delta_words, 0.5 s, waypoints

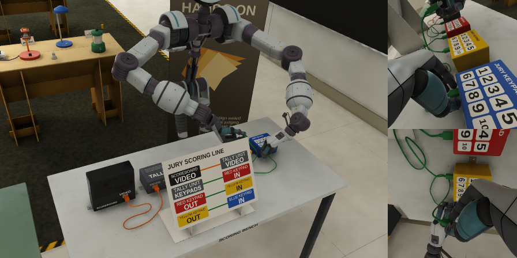R 314 1076 1467, 100 -1 -4, 2 99 16, 0, tips 23 44 153, 24 73 155, 9 55 82. L 482 1221 1513, -15 98 16, 82 3 57, 24, tips 21 -36 153, 30 -80 154, 6 -81 154. Base. Camera 1268, 3 58 81, 100 -6 0

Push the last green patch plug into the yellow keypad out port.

R right 16 away 10 tipaway 0 open 1t501505499i501496499m500501499 L left 19 up 74 near 25 open 6t500504501i500496500m500498500 B500500500
